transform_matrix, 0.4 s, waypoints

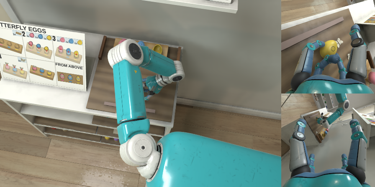R 426 -189 382, -9 95 -29, 90 20 38, 126, tips 0 -73 123, 72 0 123, 0 72 123, -72 0 123. L 365 353 55, -33 62 -71, -31 63 71, 44, tips 0 75 123, 20 0 125, 0 17 79, -33 0 126. Base. Camera -126 234 1221, 39 9 -92, 26 -97 1
right matrix: -0.423 0.902 -0.087 0.426 0.231 0.201 0.952 -0.189 0.876 0.383 -0.293 0.382; gripper: 0.126; thumb: 0.000 -0.073 0.123; index: 0.072 0.000 0.123; middle: 0.000 0.072 0.123; ring: -0.072 0.000 0.123
left matrix: -0.891 -0.310 -0.333 0.365 -0.455 0.635 0.625 0.353 0.017 0.708 -0.706 0.055; gripper: 0.044; thumb: 0.000 0.075 0.123; index: 0.020 0.000 0.125; middle: 0.000 0.017 0.079; ring: -0.033 0.000 0.126
base: 0.000 0.000 0.000

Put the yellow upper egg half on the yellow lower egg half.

left matrix: -0.988 -0.098 -0.117 0.404 -0.152 0.705 0.693 0.349 0.014 0.703 -0.711 0.087; gripper: 0.045; index: 0.015 0.000 0.123; ring: -0.028 0.000 0.125
